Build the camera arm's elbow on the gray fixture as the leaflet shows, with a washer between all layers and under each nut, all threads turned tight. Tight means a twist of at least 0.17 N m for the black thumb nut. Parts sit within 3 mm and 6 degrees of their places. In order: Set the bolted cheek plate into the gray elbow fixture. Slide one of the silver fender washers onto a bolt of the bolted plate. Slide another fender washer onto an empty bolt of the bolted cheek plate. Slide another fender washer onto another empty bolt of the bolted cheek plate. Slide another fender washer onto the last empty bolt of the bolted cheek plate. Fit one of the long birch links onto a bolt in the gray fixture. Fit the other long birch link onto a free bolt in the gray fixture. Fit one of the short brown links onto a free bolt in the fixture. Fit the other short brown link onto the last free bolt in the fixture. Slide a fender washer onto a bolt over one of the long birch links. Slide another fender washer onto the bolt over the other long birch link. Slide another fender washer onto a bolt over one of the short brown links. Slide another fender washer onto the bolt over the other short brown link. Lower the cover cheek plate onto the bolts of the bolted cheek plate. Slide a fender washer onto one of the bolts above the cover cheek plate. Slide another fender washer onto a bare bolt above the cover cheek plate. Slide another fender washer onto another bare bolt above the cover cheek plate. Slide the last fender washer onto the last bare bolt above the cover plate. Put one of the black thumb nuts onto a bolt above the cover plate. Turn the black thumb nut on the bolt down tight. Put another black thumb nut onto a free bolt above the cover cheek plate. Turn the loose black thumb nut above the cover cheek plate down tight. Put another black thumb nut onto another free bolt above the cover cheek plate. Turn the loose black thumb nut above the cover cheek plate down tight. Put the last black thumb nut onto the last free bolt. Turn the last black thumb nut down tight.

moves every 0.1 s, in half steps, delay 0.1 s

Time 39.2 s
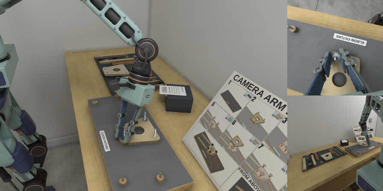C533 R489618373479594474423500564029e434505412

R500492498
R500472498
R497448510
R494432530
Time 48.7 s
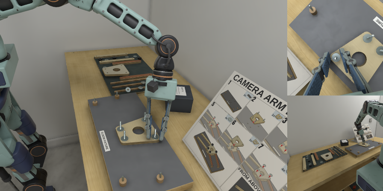C533 R515618377495594466401500516031e440518414

R500470500
R497446510502502500500
R490432529502504500500
R481444557504508500500
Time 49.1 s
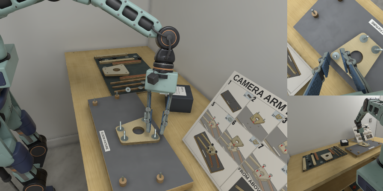C533 R515610378494594467402500517031e438514414

R471474584506512498500
R466496598508516498500e482458529
R464500602508516500500e482464529
R464500602508516500500e484468533
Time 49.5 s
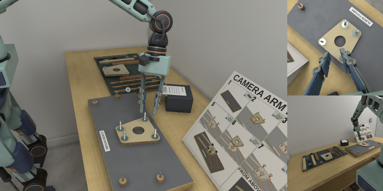C533 R508605397493596472404501527031e434503420

R464500602508516498500e484468533
R464500602508516498500
R464500602508516498500
R464500602508516498500
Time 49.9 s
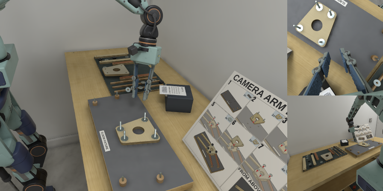C533 R501605419491597478407500538031e430496427

R464500600508516498500
R466500600508516496500
R464502604508516496500
R464500602506514496500
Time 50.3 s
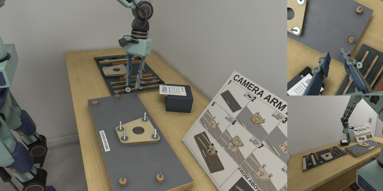C533 R493605441492598485413500549031e426491435

R464500600506514496500
R466500600506516496500
R466500600508516496500
R466500602508516496500
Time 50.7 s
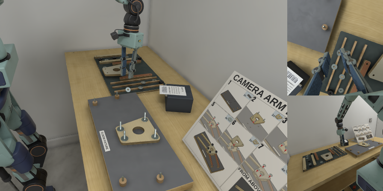C533 R485605463494599490419501558031e422487444

R464500602506516496500
R464500602506514496500
R464500602506514494500
R464500600506516494500
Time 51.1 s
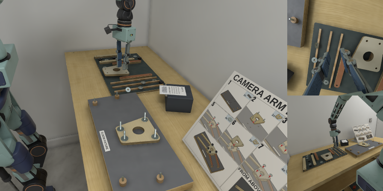C533 R478605486496600495426500567031e418485453

R464500600506516494500
R466500602506516494500
R466500600506514494500
R464502602506514494500
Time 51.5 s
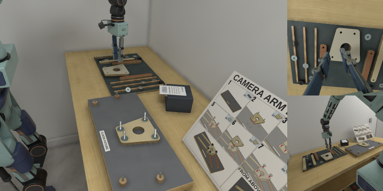C533 R470605508500600500435501576031e414485462

R466502600506516494500
R466500602506516494500
R464500600504516494500
R464500600504516492500
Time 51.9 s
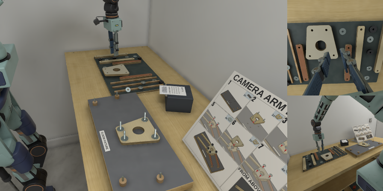C533 R462605530505600503444500583031e409487473

R466500600504514492500
R466502602504514492500
R466502602504516492500
R464506600504516492500
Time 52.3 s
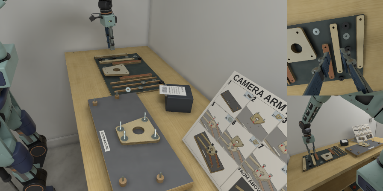C533 R455606552510599505454501589031e403492486

R466512596504514492500
R471534580504512494500
R483564553502508496500
R493570524502504498500
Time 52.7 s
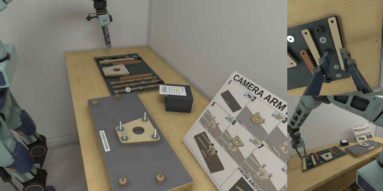C533 R448611571516599506464500593031e397502498

R500554508
R502528500
R500512498
R500504498
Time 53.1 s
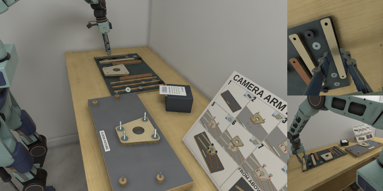C533 R448621573516598506465500594031e397509503

hold
hold
hold
R500514500
R500526502
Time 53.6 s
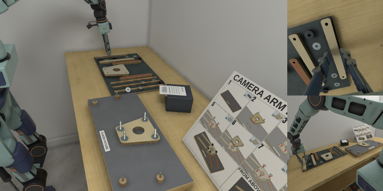C533 R447621573516598506464500593031e397509503

R500530502
R500522500
R500512500
R500506500
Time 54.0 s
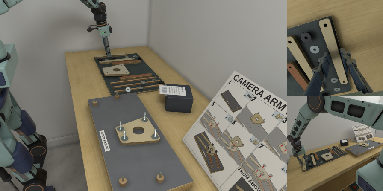C533 R447627573516599506464500593031e398513504

hold
R500500500500498500485
hold
R500500500500500500500
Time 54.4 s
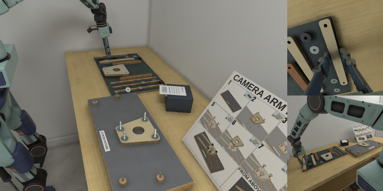C533 R447627573516598506464500593026e398513504

hold
hold
hold
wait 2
R500478500
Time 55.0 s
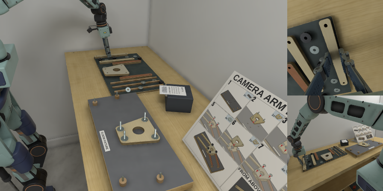C533 R447627573516598506464500593024e398513504

R500454500
R502422496
R505408486500504500500
R512416459500510500500
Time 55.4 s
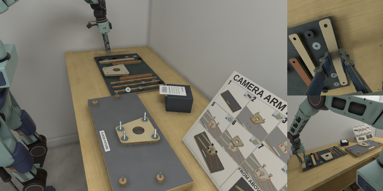C533 R448618573516598507464500593024e397508502

R522442431498518500500
R531470412498524502500
R532490402500526502500
R534502398500526500500
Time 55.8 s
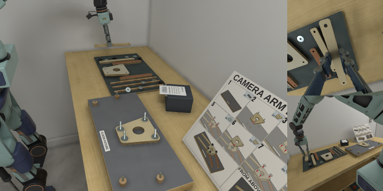C533 R452604560517598505476500597024e396494493

R532500400498526500500
R532500400498526500500
R534500400498526500500
R534500398498526500500
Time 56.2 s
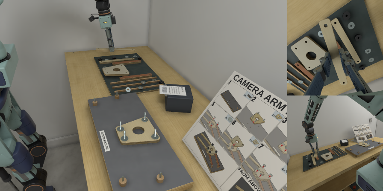C533 R459605538517598501495499600024e397486484

R534500398498526500500
R532502398500526500500e514482461
R532500400500526500500e516484461
R532500400498526500500
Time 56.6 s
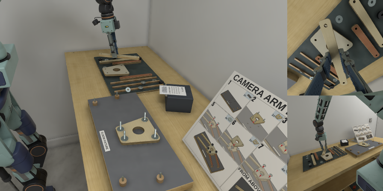C533 R466605515517598498515499599024e399481476

R534500402498526500500
R532500400498526500500
R534498398500526500500
R534500396500526500500
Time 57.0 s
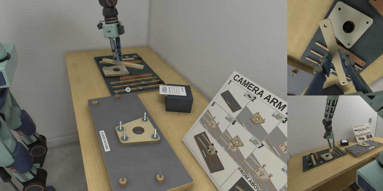C533 R473605494516598494534500594024e402479469

R532500400498526500500
R532500400498526500500
R532500400500526500500
R534502398500526500500
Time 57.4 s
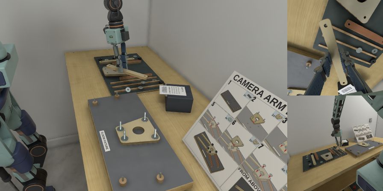C533 R481605471515598491552500586024e406478462

R534500400500526500500
R534500400498526500500
R534500400498526498500
R532500404498526498500
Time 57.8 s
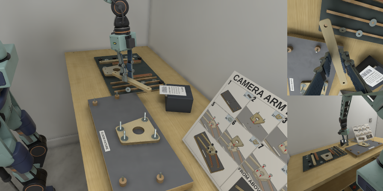C533 R488605449512599488568500574024e412480455

R527500413500522500500
R518506439500516500500
R510514469
R505510490498502498500
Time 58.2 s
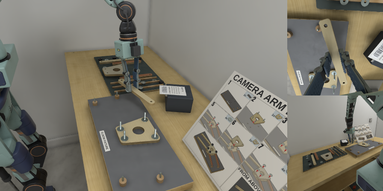C533 R493606431510599487579500562024e417483449

R502504498
hold
hold
hold
R486502491
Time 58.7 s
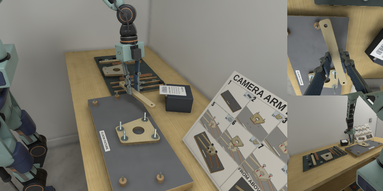C533 R494607429511598486579500561024e418484448

R475506481
R473506476
R477504479
R487506487500500502500
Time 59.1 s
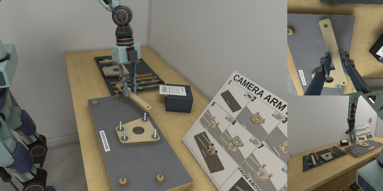C533 R490608426511598486579500561024e417482447

R494508496
R500508500
R500510502
R500514500
